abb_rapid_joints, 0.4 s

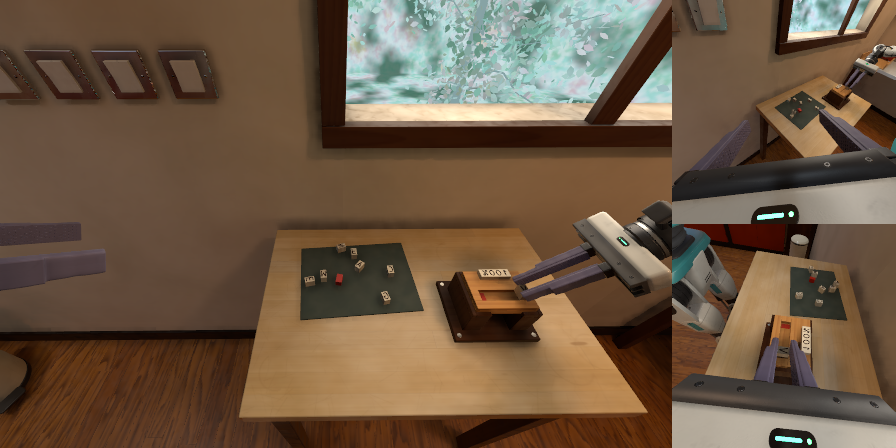R joints 97 79 -117 83 -39 73 -101, 413 -370 915, 2 70 -71, 100 -3 -1, 21. L joints -10 51 48 131 -74 86 -4, 376 293 1108, 56 -65 -51, -61 -74 28, 128. Torso joints 375. Base. Camera 152 -4 1348, 72 -3 -70, -4 -100 0
T_ROB_R: MoveAbsJ [97.1,79.5,-117.3,82.7,-38.7,73.4,-101.3], vmax, fine, tool0;
T_ROB_R: g_MoveTo 21.0;
T_ROB_L: MoveAbsJ [-9.7,50.8,48.4,131.3,-74.5,85.5,-3.8], vmax, fine, tool0;
T_ROB_L: g_MoveTo 128.0;
Set_torso [375.4];
Set_base [0.0,0.0,0.0];

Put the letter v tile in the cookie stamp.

T_ROB_R: MoveAbsJ [95.7,78.9,-117.5,82.0,-38.1,72.5,-102.7], vmax, fine, tool0;
T_ROB_R: g_MoveTo 12.4;
